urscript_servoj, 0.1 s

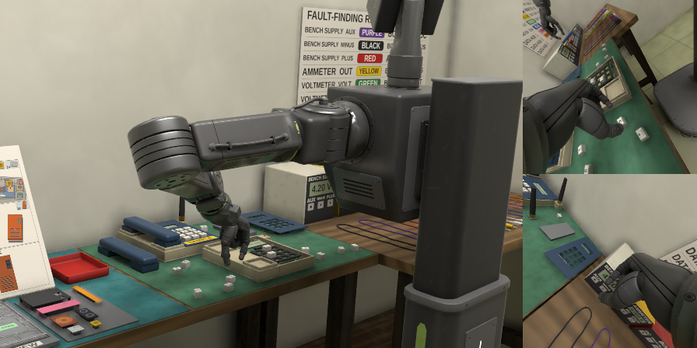R joints 112 85 -114 136 63 -60 48, 428 -279 168, 1 0 -100, 98 18 1, 8, tips 13 25 104, 13 55 105, 5 36 62, -8 34 55, -18 32 50. L joints 95 88 -124 141 88 -38 -35, 285 203 58, 0 -1 -100, -19 98 -1, 21, tips 12 -16 104, 12 -63 106, 5 -36 62, -8 -34 55, -18 -33 50. Torso joints 692. Base. Camera -717 1119 526, 70 -68 -21, -69 -72 5
servoj([1.9481, 1.4846, -1.9851, 2.3673, 1.0929, -1.0434, 0.8383]) # right
rq_move(229) # right
set_thumb([0.013, 0.025, 0.104]) # right
set_index([0.013, 0.055, 0.105]) # right
set_middle([0.005, 0.036, 0.062]) # right
set_ring([-0.008, 0.034, 0.055]) # right
set_little([-0.018, 0.032, 0.050]) # right
servoj([1.6548, 1.5347, -2.1718, 2.4615, 1.5344, -0.6681, -0.6179]) # left
rq_move(188) # left
set_thumb([0.012, -0.016, 0.104]) # left
set_index([0.012, -0.063, 0.106]) # left
set_middle([0.005, -0.036, 0.062]) # left
set_ring([-0.008, -0.034, 0.055]) # left
set_little([-0.018, -0.033, 0.050]) # left
set_torso([0.692])
set_base([0.000, 0.000, 0.0000])

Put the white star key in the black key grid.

servoj([1.9468, 1.4798, -1.9860, 2.3629, 1.0926, -1.0428, 0.8391]) # right
rq_move(230) # right
set_thumb([0.013, 0.024, 0.104]) # right
set_little([-0.018, 0.032, 0.049]) # right
servoj([1.6204, 1.6743, -2.1870, 2.4337, 1.5954, -0.6940, -0.7978]) # left
rq_move(189) # left
set_base([0.000, 0.000, 0.0001])
